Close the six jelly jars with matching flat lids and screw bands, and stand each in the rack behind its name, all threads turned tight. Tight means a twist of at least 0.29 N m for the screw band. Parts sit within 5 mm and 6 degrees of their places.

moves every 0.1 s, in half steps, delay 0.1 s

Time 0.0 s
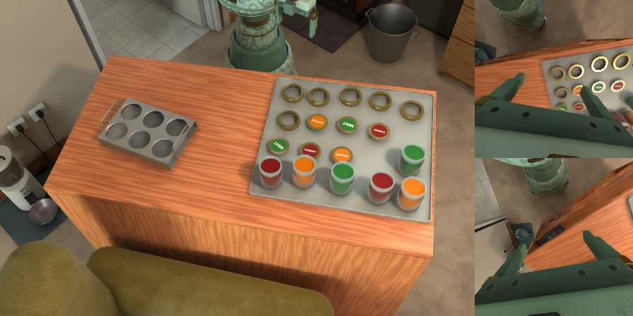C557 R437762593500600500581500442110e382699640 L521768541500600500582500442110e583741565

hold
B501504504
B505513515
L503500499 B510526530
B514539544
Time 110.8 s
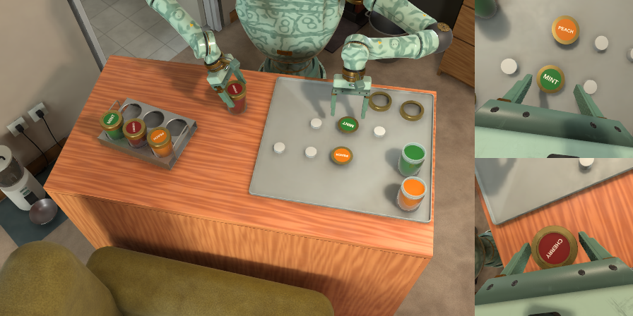C557 R472811511540591485464500407093e406733571 L560814487493591459401500516083e630781534

hold
L499498502
L499500502
L501508498
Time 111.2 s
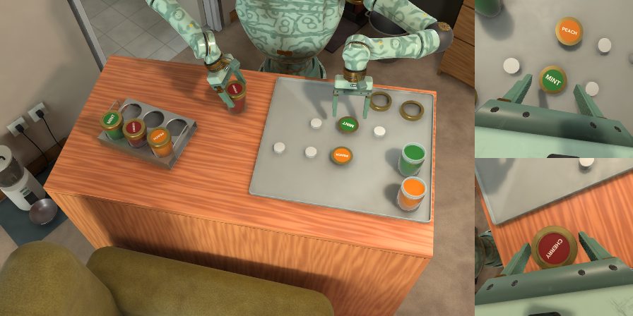C557 R473811511540591485464500407093e406733571 L561814487494591459401500514083e630781534

Re494510499 L502520496
L502530495
L501536494
R500500500 L500532496
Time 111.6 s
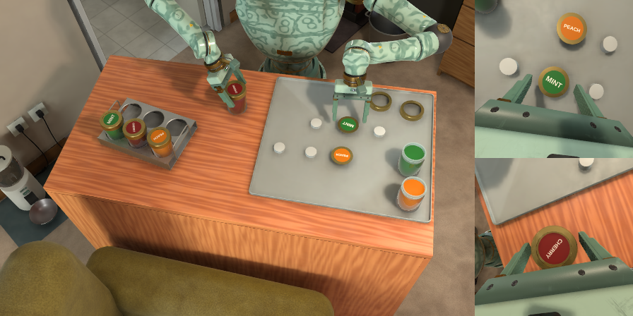C557 R472811511540590485464500407093e405735571 L561820486494591459401500514083e630783535

Re496508498 L501524498
R498500499 L500514500
R498498499500500500470 L500506500497500501478
hold
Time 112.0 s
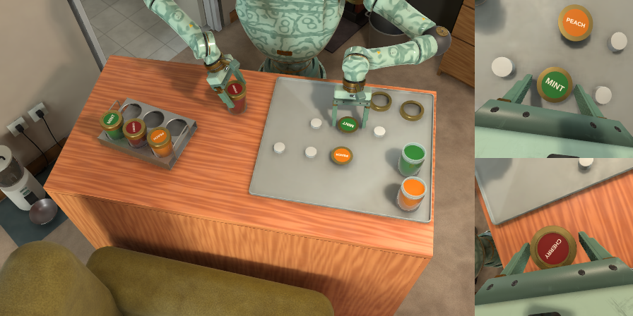C557 R472811511540591485464500407093e405736570 L561824485494591458401500514083e630786536

L501498503500500500500
hold
R502498501 L500496500
R502486501 L501480498500500500492
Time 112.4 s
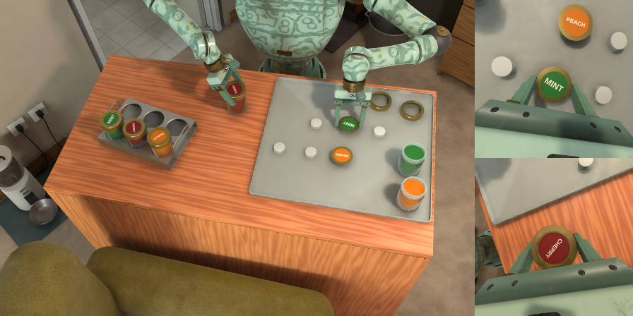C557 R472811511540591485464500407074e405736570 L561824485494591458401500514066e630786536

R501472503 L507460494
R499462502 L527442484500494500500
R499458502 L549430469500488500500
R501472503 L569432454500484500500
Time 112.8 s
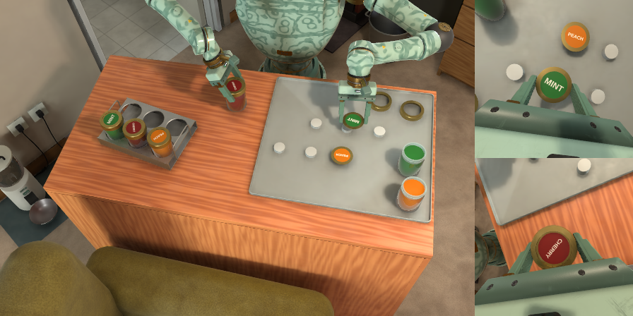C557 R472806511540591485464500407074e405734572 L565815482495591458401500511066e631782536

L584438443500480500500
R500498500 L594446436501476498500
L596450435499476497500
L587458442498478499500
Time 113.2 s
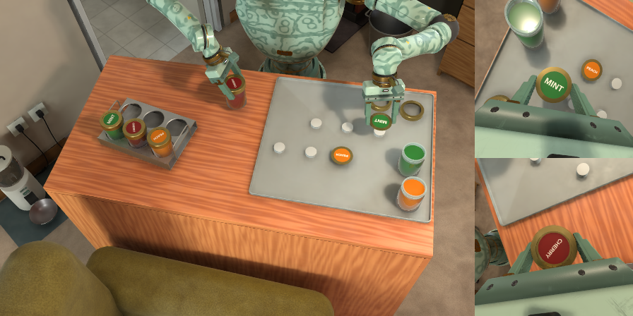C557 R472804511540591485464500407074e405733572 L584802470502591459400500496066e634776537

L574468452498482499500
L553476464498488499500
L534484478499492497500
L515492491
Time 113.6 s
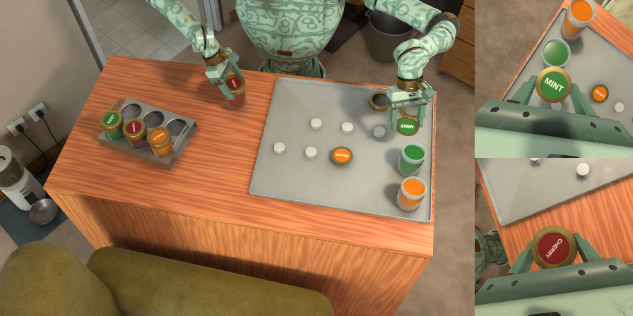C557 R472804511540591485464500407074e405733572 L598795460506591459401499484066e633774537

hold
hold
hold
hold
R486494502500508500500 L503506484
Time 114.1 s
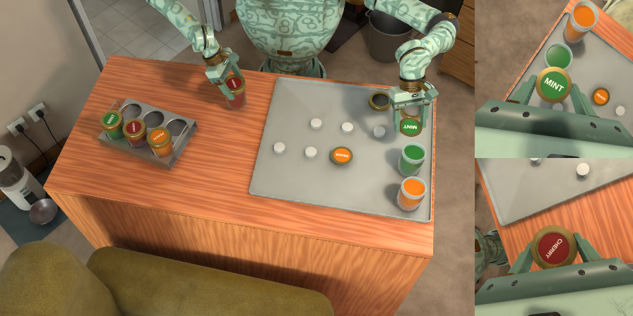C557 R472804511540591485464500407074e405733572 L599795459507591458401500483066e633774536

R468492503500518500500 L507514464
R449490502500528500500e469508535 L506518452
R434488501500538500500e457522542 L507518449
R413486499500550500500e449534552 L506516457
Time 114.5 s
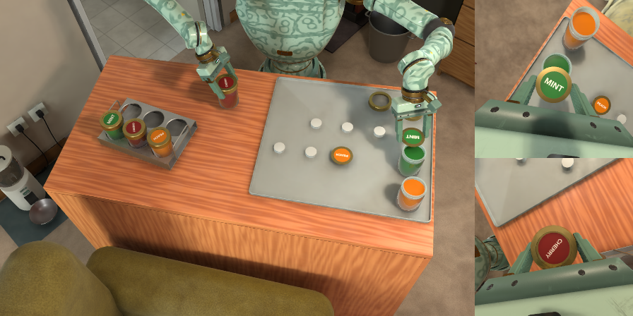C557 R464803511536591479449500414074e401733577 L600798451507591459401500483066e629775533

R395484495500560500500e450534559 L505514469
R381482487500568500500e458532556 L504512482
R374480479500574500500e469528545 L503510488
R371480469500576500500e480520530 L502506495
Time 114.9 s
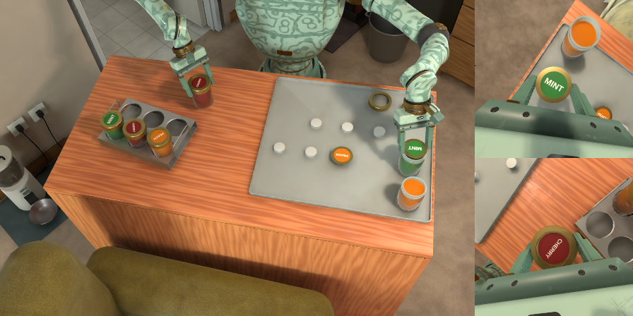C557 R440800509523591464416500446074e391741589 L601801444507591458401500483066e625777529

R375482460500574500500 L503504499500498500512
R385482458500570500500
R395486460500564500500e503504488
R412492466499554502500e504508480
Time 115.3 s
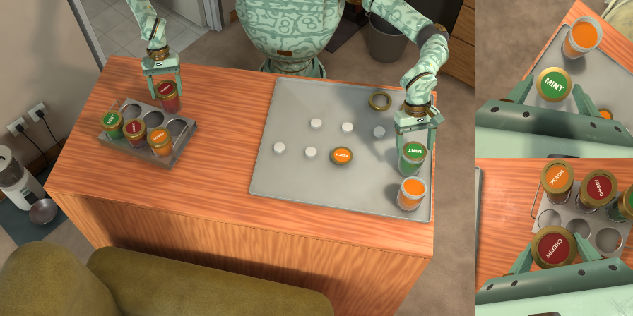C557 R414797500502591458400500497074e389743592 L601802444508591458402500482078e624777529

R432498472499542502500e506504481 L500498500
R455502482497528501500e505502485
R475506491500516500500e503504488
R490504498500508500500e502500495
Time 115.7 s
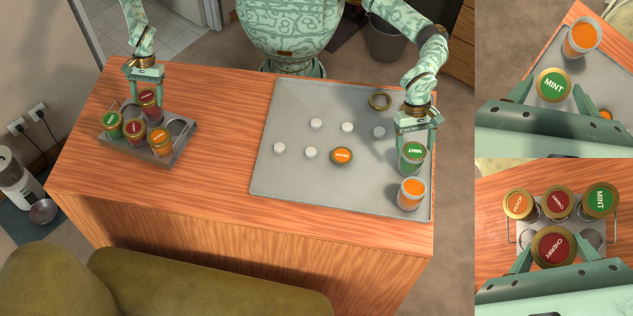C557 R401798495490591459403500525074e389744589 L601802443508591458402500483078e624777529

hold
hold
hold
hold
R500506500 L501512503
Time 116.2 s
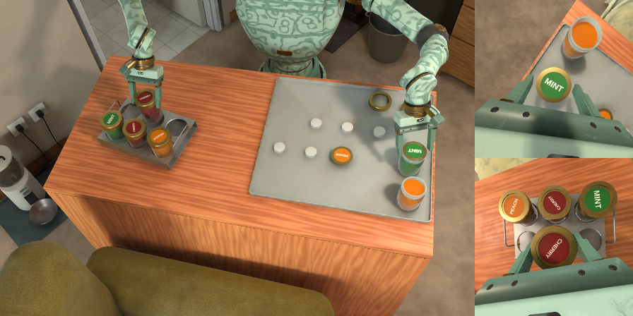C557 R400798495489591459404500527074e390745588 L601802443508591458402500483078e624777529

R500518500 L501528503
R499524502 L502542501
R501526503 L502550501
R501528503 L502548501
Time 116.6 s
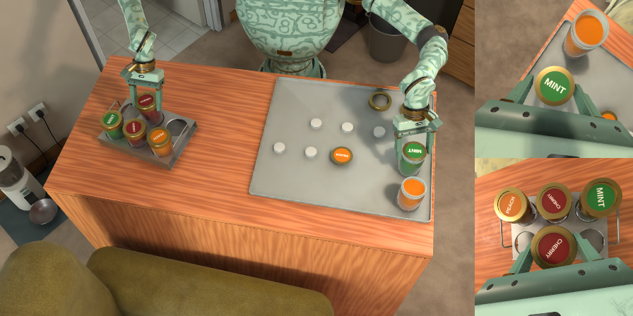C557 R400802494489591459404500527074e389746587 L601808443508591458402500482078e625780529

R501530503 L502538501
R501524503 L502520501
R501516503 L501508503
R501504503
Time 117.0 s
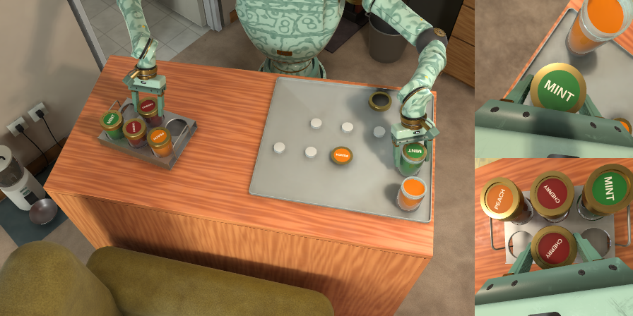C557 R400809494489591459404500527074e389749587 L602816443508591458402500482078e625783531

hold
hold
L499498502500500500478
hold
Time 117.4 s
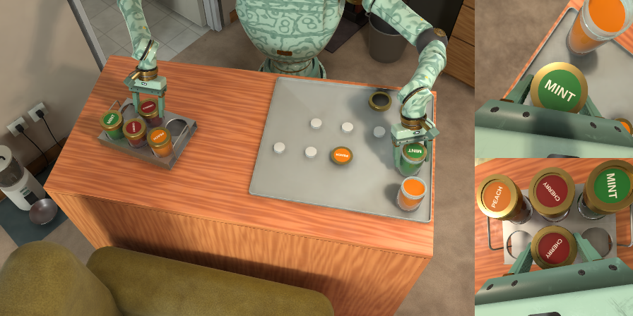C557 R400810494489591459404500527074e389750587 L602816443507591458402500482078e626783531

hold
L502498501
L502496501
L502484501
L502470501
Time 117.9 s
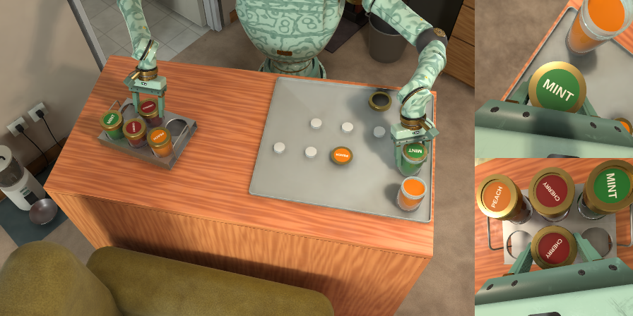C557 R400810494489591459404500527074e389750587 L601816443507591459402500483068e625783531

L497460501
L497460503
L499472502
hold
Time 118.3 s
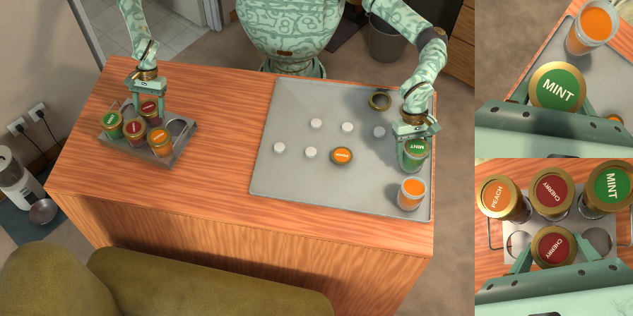C557 R400810494489591459404500527074e389749587 L601810443508591459402500482068e625781530

L502494501
hold
R501500503498500499510 L498494504
R501502503498500499509 L488494512498504499500
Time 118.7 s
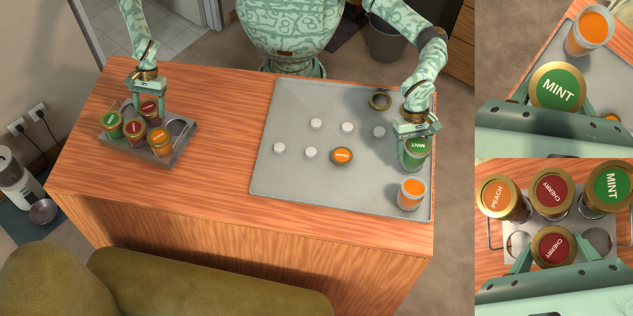C557 R400810494488591459404500527074e389749587 L602809443507591459402500482068e625780529

L472494523500508500500
R499498502 L454494534499510502500
L438496547499514502500
R499498502 L419496558500518500500
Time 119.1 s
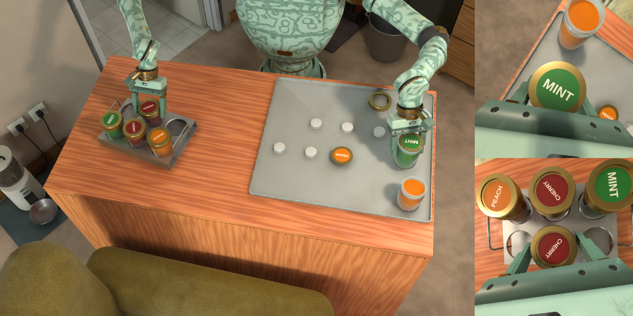C557 R400811494489590459404500527083e388750587 L596809447505591458401500487068e626781531

L402494568500522500500
L393492573500524500500
R499496502 L391494574502524501500
R501480503 L387494572501526503500
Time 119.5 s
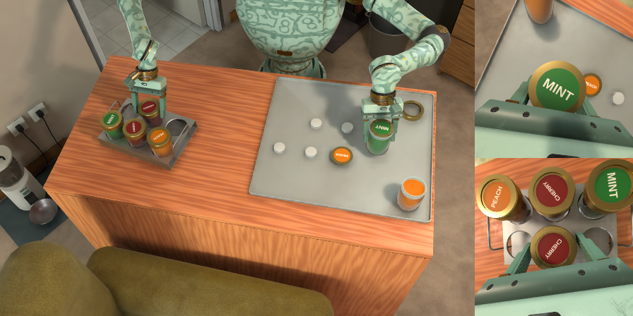C557 R400811494489590459404500527083e388750587 L576808461499590457400501503068e627781532

R501460503 L386494570499526502500
R505436504500494500500 L385494567500524500500
R513422506499480502503 L384494565500524500500
R534430513495450502500 L380496563501526503500
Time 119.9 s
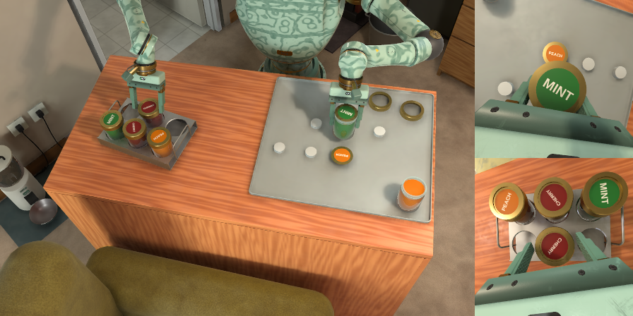C557 R400802495489590459403500525083e389747588 L552808476492591458402501521068e620781526

R555454524491422500500e486502537 L382494559501526503500
R566480529490406498500e483518534 L380494558499524502500
R571504533489400495500e483530523 L377494555499524502500
R574518535484402491500e485538515 L379496551500524500500
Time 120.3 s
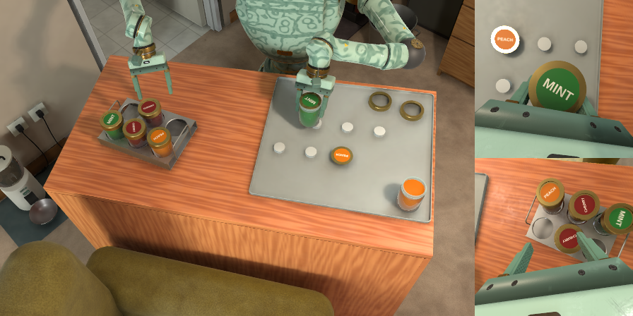C557 R411792499512588454404500473086e387747595 L526808489484591461408500539068e603781517

R581522540480404485504e486540511 L379494551500526500500
R590524544473410468500e484550511 L381494552499526502500
R597522547468422449503 L383496551499524502500
R597520547465446430500 L387502548499522502500
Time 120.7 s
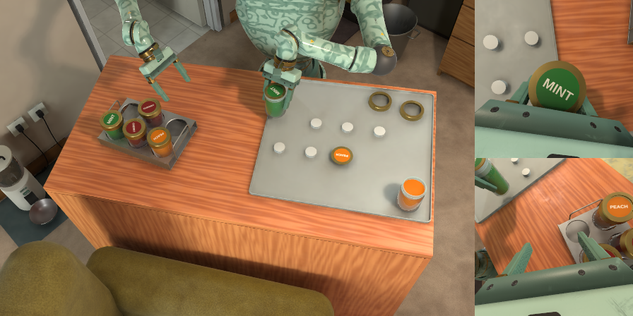C557 R428796507553577465444500417090e384756597 L500808500477591465417501556068e581780512

R590518544466468419500 L395506545499522502500
R569524537473482427500 L410514541501518503500
R548532526483490444500 L429520532501514503500
R528534515491494465500 L456526520499510502500
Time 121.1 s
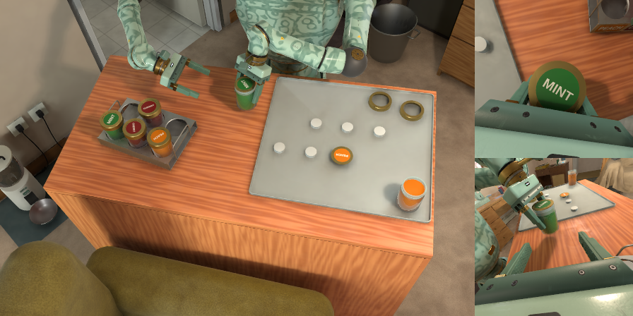C557 R447801516591531473471499404093e381771601 L477811509472591469427501568068e561782514

R514530508497498483500 L481528509
R507518505 L495520502
L499512502
L502506501
